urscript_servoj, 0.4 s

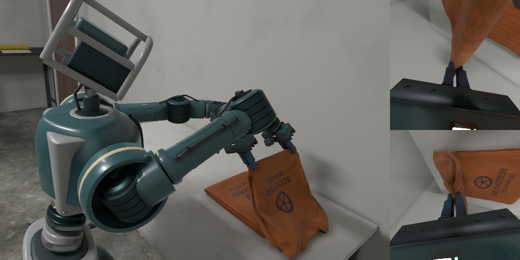R joints 121 7 -119 92 -91 82 -118, 527 -63 1028, 46 -36 -81, -18 86 -48, 7. L joints 94 -7 -94 24 88 -48 53, 757 -15 1028, 64 -26 -72, -17 87 -46, 8. Torso joints 374. Base. Camera -99 -720 1491, 47 80 -37, 87 -48 8
servoj([2.1076, 0.1193, -2.0713, 1.6008, -1.5964, 1.4379, -2.0552]) # right
rq_move(240) # right
servoj([1.6380, -0.1147, -1.6492, 0.4184, 1.5395, -0.8426, 0.9282]) # left
rq_move(237) # left
set_torso([0.374])
set_base([0.000, 0.000, 0.0000])

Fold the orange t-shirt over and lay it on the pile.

servoj([2.0933, 0.0837, -2.0647, 1.5796, -1.5933, 1.4426, -2.0381]) # right
rq_move(242) # right
servoj([1.6391, -0.0375, -1.6666, 0.5401, 1.5093, -0.8325, 0.9893]) # left
rq_move(245) # left
